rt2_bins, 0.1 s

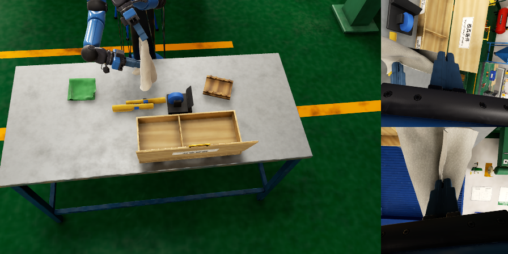R 526 -67 1092, 8 93 -36, -98 0 -21, 2. L 522 -30 1261, 65 44 -62, 71 -6 70, 2. Base. Camera 1534 -88 2312, -46 15 -88, 18 98 8

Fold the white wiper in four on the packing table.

0 128 128 128 128 128 128 223 128 128 128 128 128 128 255 128 128 128
